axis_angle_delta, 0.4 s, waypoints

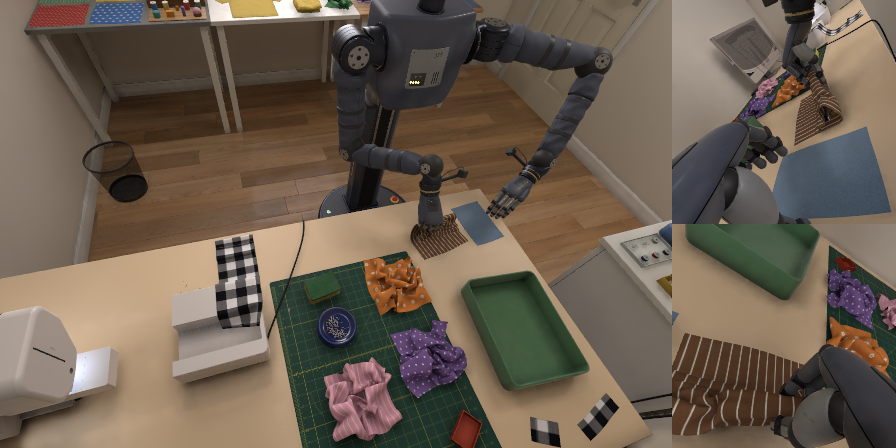R 449 -26 795, -8 11 -99, 98 -18 -10, 3, tips 10 33 125, 17 57 127, 6 45 63, -10 43 56, -22 42 51. L 437 234 808, 17 -33 -93, -41 83 -37, 70, tips 15 -4 124, 21 -89 125, 4 -89 125, -12 -90 121, -27 -89 109. Base. Camera 954 -574 1677, -54 23 -81, 28 96 8

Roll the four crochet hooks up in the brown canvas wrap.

right position: 0.9 0.2 0.4; rotation: -0.16 0.69 -0.70 4.5; gripper: 0.0; thumb: 0.6 1.8 -0.6; index: 0.2 -1.7 -0.7; middle: 0.0 0.0 0.0; ring: 0.0 0.0 0.0; little: 0.1 -0.1 0.1
left position: 0.0 0.0 0.1; gripper: 7.0; thumb: 0.0 0.0 0.0; index: 0.0 0.1 0.0; middle: 0.0 0.0 0.0; ring: 0.0 0.0 0.0; little: -0.1 -0.3 -0.1
base: 0.0 0.0 0.0
